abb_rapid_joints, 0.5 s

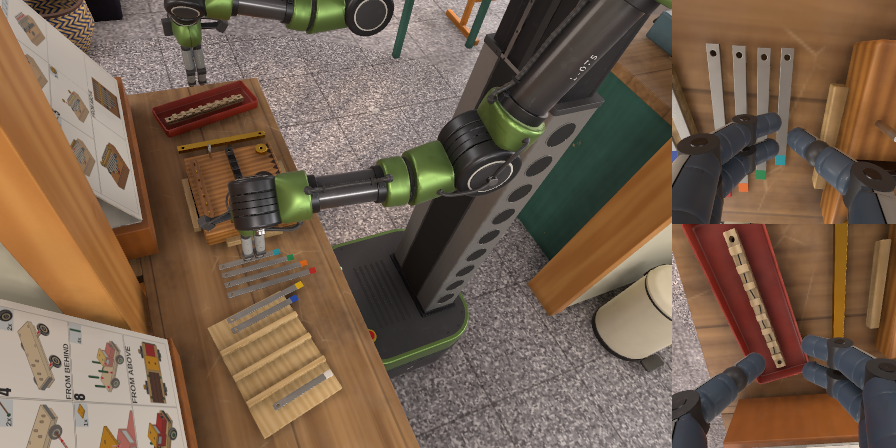R joints 7 10 91 -40 -94 -102, 527 -344 147, 0 0 -100, -1 100 0, 28, tips 0 -23 145, 12 22 147, -12 22 147. L joints -9 10 75 40 -81 93, 517 80 52, 0 0 -100, -1 -100 0, 5, tips 0 11 145, 12 -11 147, -12 -11 147. Torso joints 814. Base. Camera 618 556 808, -30 -51 -81, -92 36 12
T_ROB_R: MoveAbsJ [6.7,10.2,90.7,-39.7,-93.7,-102.5], vmax, fine, tool0;
T_ROB_R: g_MoveTo 28.0;
T_ROB_R: Set_thumb [0.0,-23.3,145.2];
T_ROB_R: Set_index [11.5,21.9,146.7];
T_ROB_R: Set_middle [-11.5,21.6,146.7];
T_ROB_L: MoveAbsJ [-9.1,10.2,74.8,40.1,-80.8,93.3], vmax, fine, tool0;
T_ROB_L: g_MoveTo 4.9;
T_ROB_L: Set_thumb [0.0,11.4,145.3];
T_ROB_L: Set_index [11.5,-10.7,146.8];
T_ROB_L: Set_middle [-11.5,-10.5,146.6];
Set_torso [814.3];
Set_base [0.0,0.0,0.0];

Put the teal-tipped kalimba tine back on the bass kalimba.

T_ROB_R: g_MoveTo 28.2;
T_ROB_R: Set_thumb [0.0,-23.0,146.0];
T_ROB_R: Set_index [11.5,22.0,146.7];
T_ROB_R: Set_middle [-11.5,21.7,146.7];
T_ROB_L: MoveAbsJ [-8.7,10.3,72.7,40.4,-78.6,92.5], vmax, fine, tool0;
T_ROB_L: g_MoveTo 5.4;
T_ROB_L: Set_thumb [0.0,11.7,145.4];
T_ROB_L: Set_index [11.5,-10.6,146.8];
T_ROB_L: Set_middle [-11.5,-10.4,146.6];
Set_base [0.0,-0.1,0.0];
